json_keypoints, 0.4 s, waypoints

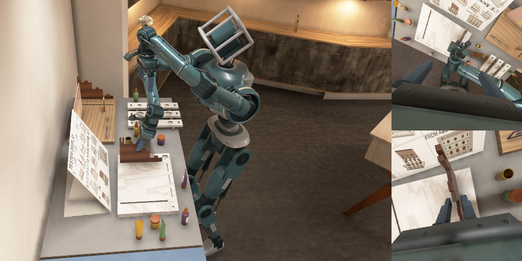R 491 65 99, 36 -9 -93, -26 -97 -1, 26. L 466 82 452, 0 0 -100, 0 -100 0, 110. Base. Camera 906 1379 1188, -39 -72 -58, -90 41 10
{"right": {"points": [447.3, 75.3, 210.6, 496.9, 86.9, 99.6, 485.2, 42.7, 99.1]}, "left": {"points": [466.4, 81.7, 571.6, 466.3, 16.6, 451.6, 466.1, 146.6, 451.5]}, "base": [0.0, 0.0, 0.000]}

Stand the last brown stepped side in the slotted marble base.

{"right": {"points": [453.0, 19.2, 268.2, 505.1, 32.1, 158.0, 492.4, -15.9, 157.6]}, "left": {"points": [466.4, 81.8, 571.6, 466.3, 16.7, 451.6, 466.2, 146.7, 451.5]}}
